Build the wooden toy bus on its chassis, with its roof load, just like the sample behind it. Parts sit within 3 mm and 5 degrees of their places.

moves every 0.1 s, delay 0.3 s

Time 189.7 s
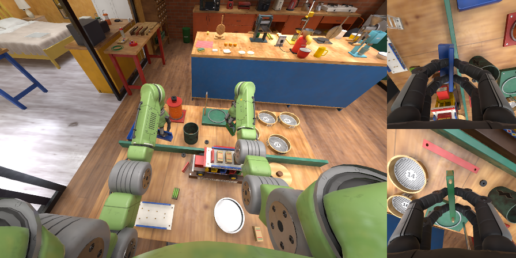C554 R561661380500600500406500467005t518489645i518510646m482512645r482491645e553615305 L460644352499600500539501592002t519508645i518490646m482491646r482509645e453600277

L534482503501532499500
L526485502501525500500
L517490500500517500500e509496508
R499498498e500494501 L507494499500508499500e504503506
Re500494501 Le501501503
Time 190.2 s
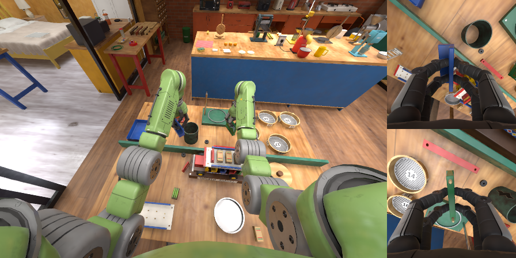C554 R561661380500600500406500467005t518489645i518510646m482512645r482491645e553615305 L483632355500600500590500543002t519508645i518490646m482491646r482509645e463589283

L498499499
hold
hold
hold
L499499498
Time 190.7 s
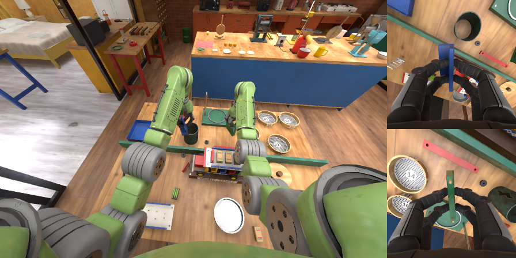C554 R561661380500600500406500467005t519489645i518510646m482512645r482491645e553615304 L486631355500600500594500533002t519508645i518490646m482491646r482509645e464590284

hold
L498499498
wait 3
B498498499
Li500540472m500539472r500462474 B494493496
B488487492
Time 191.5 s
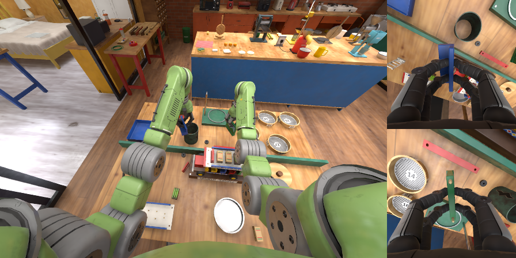C554 R561661380500600500406500467005t519489645i518510646m482512645r482491645e553615305 L486630355500600500594500533002t519508645i518490646m482491646r482509645e464590284

B482480488
B477474484
Ri499459471m499461474r499538475 B472469481
B467464477
B462460475
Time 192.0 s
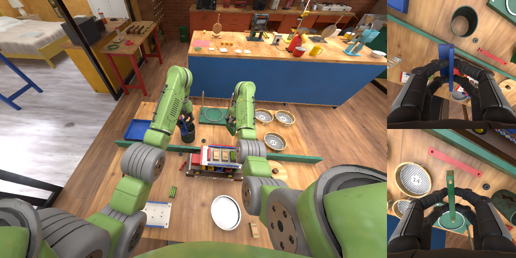C554 R562661379500600500406500466005t519489645i518510646m482512645r482491645e555615303 L487631355501600500594499533002t519508645i518490646m482491646r482509645e466590282

B459456473
B456453471
B455451469
B453450468
B452449468
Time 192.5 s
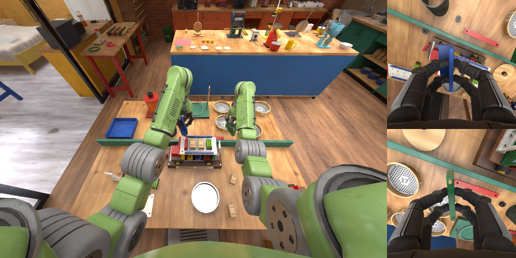C554 R561661379500600500406500467005t519489645i518510646m482512645r482490645e553615303 L486631355500600500594500533002t519508645i518490646m482491646r482509645e464590283

B452449468
B453450468
B455452470
B458454471
B461458473
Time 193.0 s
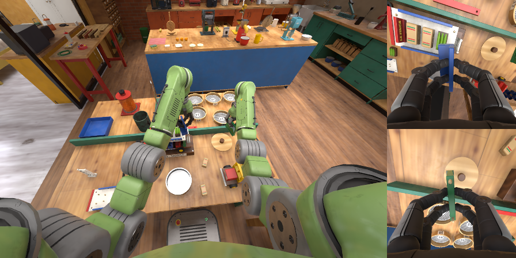C554 R561661380500600500406500467005t519489645i518510646m482512645r482490645e553615304 L486630355500600500594500533002t519508645i518490646m482491646r482509645e463590284

B465462476
B469466479
Ri499459470m499461473r499537475 B474472482
B479477486
B485483490
